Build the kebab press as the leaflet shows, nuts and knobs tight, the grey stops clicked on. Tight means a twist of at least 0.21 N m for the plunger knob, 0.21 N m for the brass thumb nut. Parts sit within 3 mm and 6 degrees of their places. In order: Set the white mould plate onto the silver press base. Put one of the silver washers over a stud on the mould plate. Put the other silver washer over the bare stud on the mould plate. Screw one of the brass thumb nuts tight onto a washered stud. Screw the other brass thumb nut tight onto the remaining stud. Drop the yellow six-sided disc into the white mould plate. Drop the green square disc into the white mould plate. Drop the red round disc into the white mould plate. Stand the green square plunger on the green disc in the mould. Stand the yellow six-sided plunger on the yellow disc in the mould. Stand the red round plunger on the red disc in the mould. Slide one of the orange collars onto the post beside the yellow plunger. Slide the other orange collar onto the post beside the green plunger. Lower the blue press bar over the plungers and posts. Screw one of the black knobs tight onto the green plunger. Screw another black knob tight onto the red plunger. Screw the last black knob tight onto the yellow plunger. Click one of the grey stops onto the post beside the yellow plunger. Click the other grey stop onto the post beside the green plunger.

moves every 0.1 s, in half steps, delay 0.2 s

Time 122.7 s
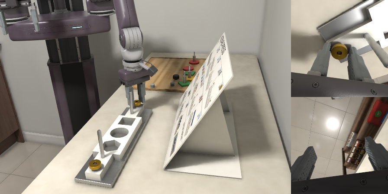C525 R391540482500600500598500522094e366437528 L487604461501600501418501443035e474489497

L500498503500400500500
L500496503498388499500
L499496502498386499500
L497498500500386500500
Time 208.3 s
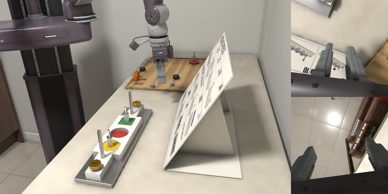C525 R379540435500600500598500522094e353437481 L513589476504600499500501600028e487467487

L557500622503482497500
L555502623501482496500
L555502623501480496500
L556502624503480497500
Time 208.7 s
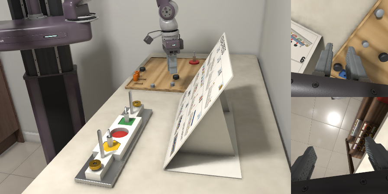C525 R379540435500600500598500522094e353437481 L525590502505600500487501599028e495467504

L553502624503482497500
L553502624503484497500
L553502624503484497500
L552502626503484497500
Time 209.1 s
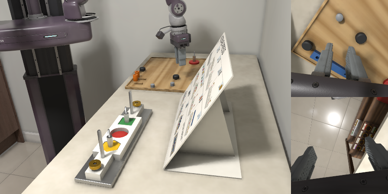C525 R379540435500600500598500522094e353437481 L536591527507600500474502597028e500470522

L552502626503484497500
L551502627503484497500
L548502627503484497500
L546502626503486497500
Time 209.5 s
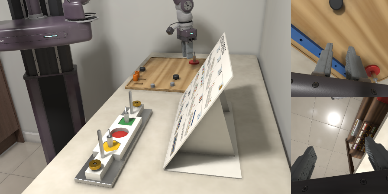C525 R378540435500600499598500522094e353437481 L547591553508600502463502593028e502477537

L543502618504488498500
L538500608504488498500
L531500592503490497500
L523500574503494497500
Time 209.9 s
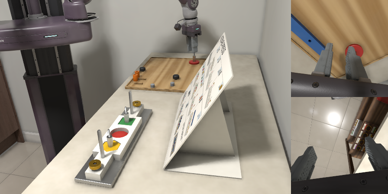C525 R378540435500600499598500522094e353437481 L556592578509600503455501589028e503488551

L516500551
L511500533501498498500
L505498515501498498500
hold
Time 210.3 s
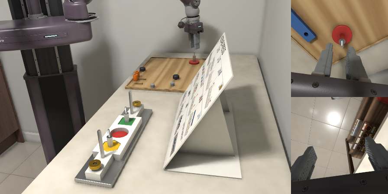C525 R378540435500600499598500522094e353437481 L561592592509599504451501587028e504499558

hold
hold
hold
hold
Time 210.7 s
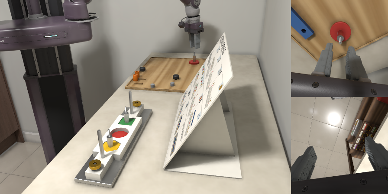C525 R378540435500600499598500522094e353437481 L562592593510599505450501587028e504501559

L497498497
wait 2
L497498497
hold
Re498510506
L497504497
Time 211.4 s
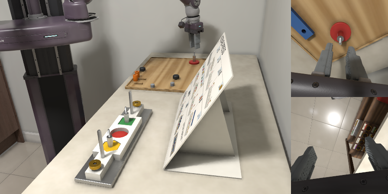C525 R378540435500600499598500522094e353437481 L561592593510599505450501587028e504501559

L497514497
L497526497
L495538496
L495546496
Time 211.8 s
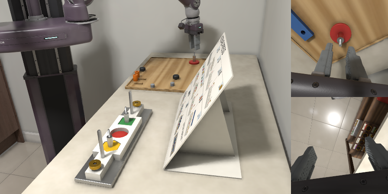C525 R378540435500600499598500522094e352439482 L561594593510599505450501587028e504502559

L497546497503500500500
L496542499
L498534499
L498522499
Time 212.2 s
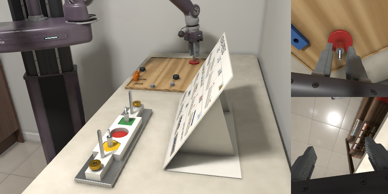C525 R378540435500600499598500522094e353439482 L561604592509599506450500587028e504510559

L500510500
hold
hold
hold
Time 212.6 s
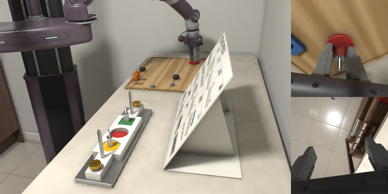C525 R378540435500600499598500522094e352439482 L561608593509599506450500587028e504515559

L497498497500500500472
hold
hold
L498498499
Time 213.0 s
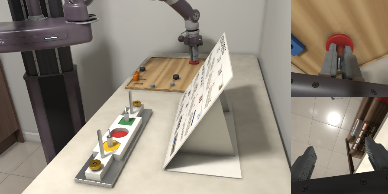C525 R378540435500600499598500522094e353439482 L561608593510599506450500587015e504515559

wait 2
L498486499
L498476493
L502472470500502500500
L505474440500504500500
L499474411500506500500
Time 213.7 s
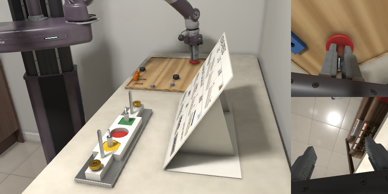C525 R379540435500600499598500522094e353439482 L561606592510599506450500587015e504513559

L489472392500510500500
L475470377499512502500
L466472369499514502500
L459474368497514500500
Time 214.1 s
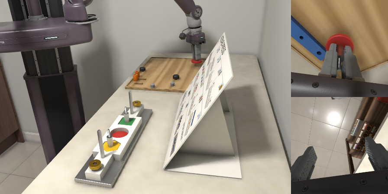C525 R379540435500600499598500522094e353439482 L561602576510599506454499589015e506499550

L455476370497514500500
L452476373499516502500
L449478373499518502500
L447480373499518502500
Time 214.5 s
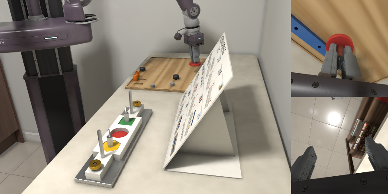C525 R378540435500600499598500522094e353439482 L554596549511599505463500593015e505484535

L444482373499518502500
L442482375499518502500
L441484373499518502500
L440486375499518502500
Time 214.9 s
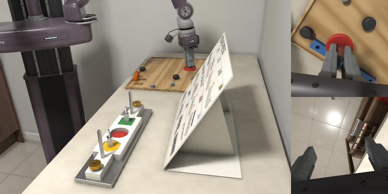C525 R378540435500600499598500522094e353439482 L543593522511599503475499597015e501475519

L438486376499518502500
L437488378497518500500
L433490380497520500500
L431492378499518502500
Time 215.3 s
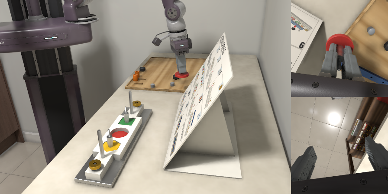C525 R379540435500600499598500522094e353439482 L531590496512599502488499599015e495470502

L430494380499518502500
L429496381499518502500
L426498381499518502500
L423502384497516503500
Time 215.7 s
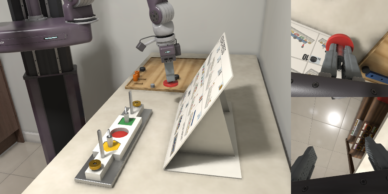C525 R378540435500600499598500522094e353439482 L518588470512599501501499600015e485468486

L422506386496516502500
L419512389497516500500
L417516392499516502500
L417524403499514502500
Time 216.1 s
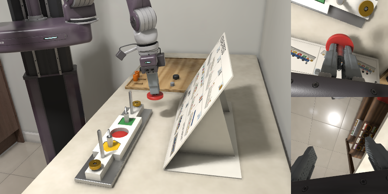C525 R379540435500600499598500522094e353439482 L502589446511599499513500599015e474470472

L420530416497512500500
L428534437497508500500
L441534458499506502500
L459528477499504502500
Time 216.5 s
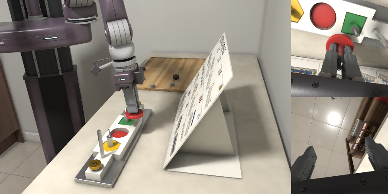C525 R378540434500600499598500522094e353439482 L485594425511599498523500597015e464477459

L474520490
L487510497
hold
hold
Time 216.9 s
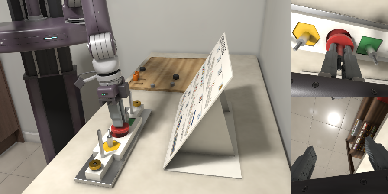C525 R378540435500600499598500522094e352439482 L476600419510599497526500597015e458483454

L499498502
hold
hold
L499498504
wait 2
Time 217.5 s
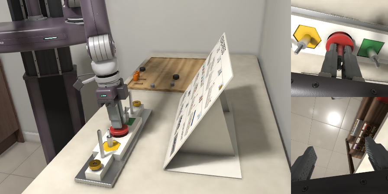C525 R378540435500600500598500522094e353439482 L475601419510599497526501597015e458483454

hold
L499502502
L500506500
L500510500
L500510500
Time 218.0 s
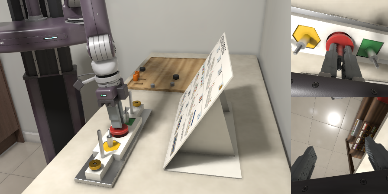C525 R378540435500600500598500522094e353439482 L475601419510599497526500597015e458483454

L499508502
L499506502
hold
hold
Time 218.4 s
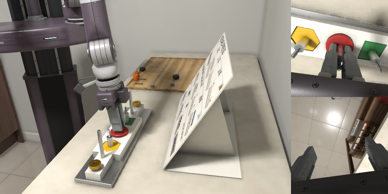C525 R378540435500600500598500522094e353439482 L475604419510599497526500597015e458486453

hold
L500500503
L500504503
L499506502
L499506502500500500510
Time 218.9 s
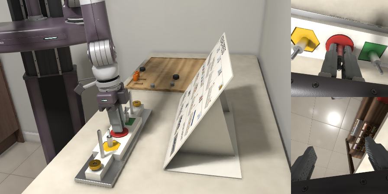C525 R378540435500600500598500522094e353439482 L476604419510599497526500597015e458486453

hold
hold
hold
hold
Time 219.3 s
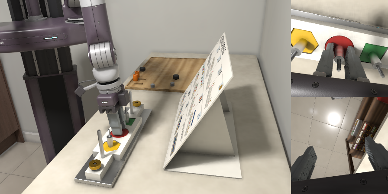C525 R378540435500600500598500522094e353439482 L475606419510599497526500597025e459487453

L499498502
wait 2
L499488502
L499474502
L499452502
L503438505
L527438524
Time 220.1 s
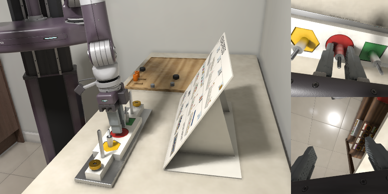C525 R378540435500600500598500522094e353439482 L476603419510599497526501597025e458485453

L553448546500498500509
L567470578502498501500
L568490605503498503500
L557502622502496504500
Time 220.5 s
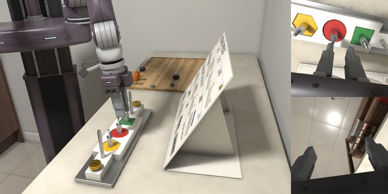C525 R378540435500600500598500522094e353439482 L481592423510599496526501597030e461475459

L545506628
L534510631502496501500
L526512634503494503500
L519514636503494503500
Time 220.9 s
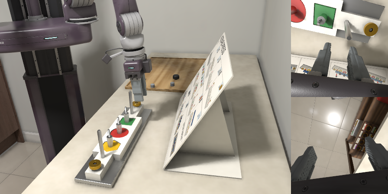C525 R379540435500600500598500522094e353439482 L493591447508600497524501597034e472470471

L513514634503496503500
L504514634503496503500
L499514635503496503500
L492514637503494503500
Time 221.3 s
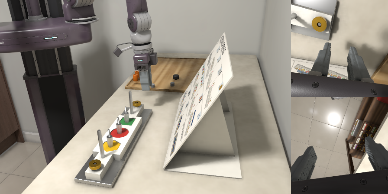C525 R378540435500600500598500522094e353439482 L498594475506600498520501598034e481469486

L485514636503494503500
L477512635503496503500
L470510631503496503500
L464508623503496503500
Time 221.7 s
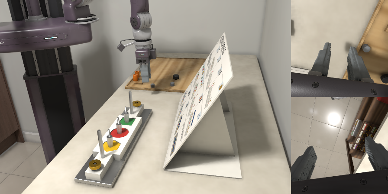C525 R378540435500600500598500522094e353439482 L497598503503600498517501599034e484472506

L459506613503496503500
L459504592
L462502570504498501500
L472500547
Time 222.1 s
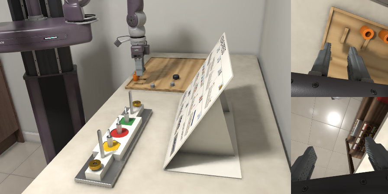C525 R378540435500600500598500522094e353439482 L489600529501600498514501599034e480473528

L482498529
L491498516
hold
hold
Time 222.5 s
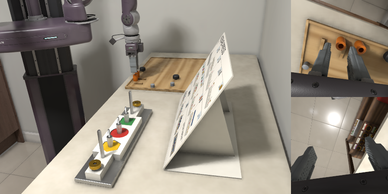C525 R378540435500600499598500522094e353439482 L483601540501600500513500599034e475474536

hold
hold
L498504499
L500510497
L503518497
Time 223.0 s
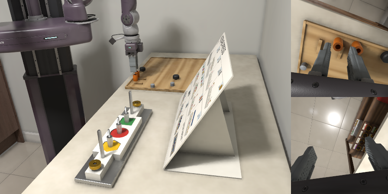C525 R378540435500600499598500522094e353439482 L483601541501600500513500599034e474474536

L503524497
L503528497
L500528497
L498520499
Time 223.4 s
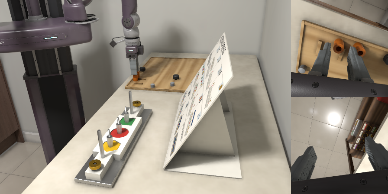C525 R378540435500600499598500522094e353439482 L484604540501600500513500599034e475478536

L497510500
hold
hold
hold
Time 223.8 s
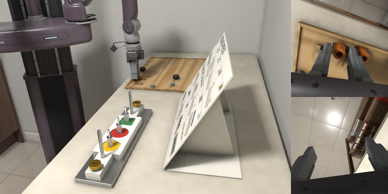C525 R378540435500600499598500522094e353439482 L484609540501600500513500599034e475483536

L498498499500500500466
hold
hold
hold
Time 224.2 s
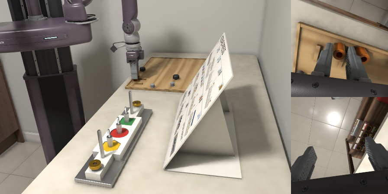C525 R378540435500600499598500522094e353439482 L484609540501600500513500599021e475483536

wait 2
L500488500
L501476496
L507464477
L516458455
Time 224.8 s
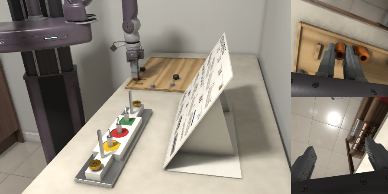C525 R378540435500600499598500522094e353439482 L484608540501600500513499599021e475482536

L518454425499502502500
L515452401
L508452385497504500500
L502454374
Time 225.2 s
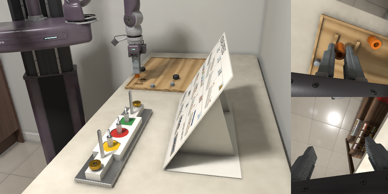C525 R378540435500600499598500522094e353439482 L487599529500600501514499599021e477473528

L497460370497504500500
L493464369
L490466369497504500500
L490470372
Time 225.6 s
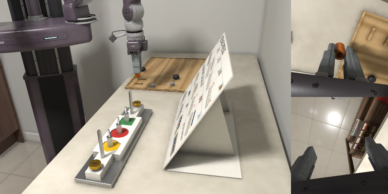C525 R378540435500600499598500522094e353439482 L488589502501600501517498599021e477464508

L488480396497504500500
L488488423
L490490438
L491490444
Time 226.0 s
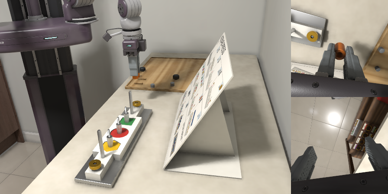C525 R379540434500600499598500522094e353439482 L487583478501600501519499598021e476457487

L488488423497502500500
L485482393499504502500
L479478372499504502500
L477478365499504502500
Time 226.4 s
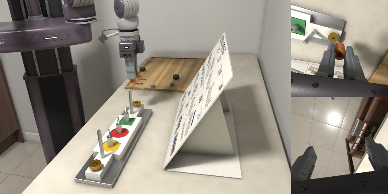C525 R378540435500600499598500522094e353439482 L485581463501600500520500598021e473456478

L476482364497504500500
L476484364497504500500
L474488366497504500500
L470490367
